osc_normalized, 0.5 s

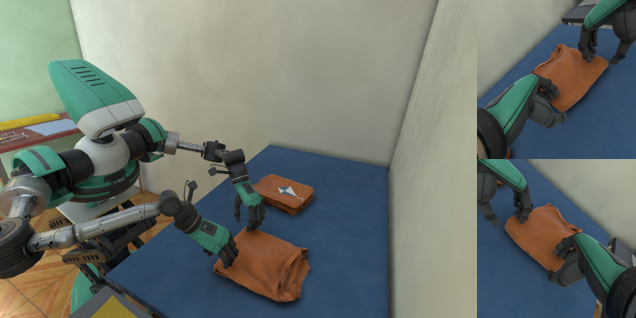R 654 -55 57, -5 16 -99, 95 32 1, 38, tips 15 20 124, 21 73 125, 4 74 125, -13 74 121, -27 76 109. L 651 97 57, -5 -15 -99, -95 32 0, 38, tips 15 -20 124, 21 -73 125, 4 -73 125, -12 -74 122, -28 -76 109. Base. Camera 957 -482 585, -45 79 -41, 87 50 1

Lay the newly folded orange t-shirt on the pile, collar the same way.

[-0.002, 0.003, -0.012, 0.006, 0.001, -0.004, 0.20, 0.000, 0.000, 0.000, 0.000, 0.000, 0.000, 0.000, 0.000, 0.000, 0.000, 0.000, 0.000, 0.000, 0.000, 0.000, -0.003, 0.001, -0.010, 0.000, 0.002, 0.013, 0.20, 0.000, 0.000, 0.000, 0.000, 0.000, 0.000, 0.000, 0.000, 0.000, 0.000, 0.000, 0.000, 0.000, 0.000, 0.000, 0.000, 0.000, 0.000]
